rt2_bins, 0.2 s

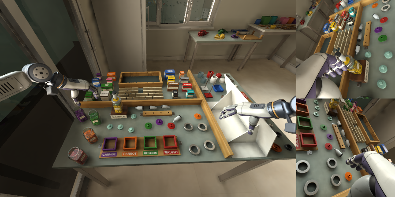R 400 -400 243, 0 0 -100, 71 71 0, 96, tips 15 -12 123, 21 106 124, 4 106 125, -13 107 122, -28 104 102. L 556 288 261, -1 0 -100, -58 81 0, 72, tips 15 -4 124, 21 -90 125, 4 -90 125, -12 -91 122, -27 -91 108. Base. Camera 130 -3 698, 70 -3 -72, -4 -100 0

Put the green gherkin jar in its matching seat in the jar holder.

0 128 128 128 128 128 128 0 128 128 128 128 128 128 128 128 128 128 128 128 128 128 128 137 140 96 128 127 102 63 128 128 128 128 128 128 128 128 128 128 128 128 128 128 128 128 128 128
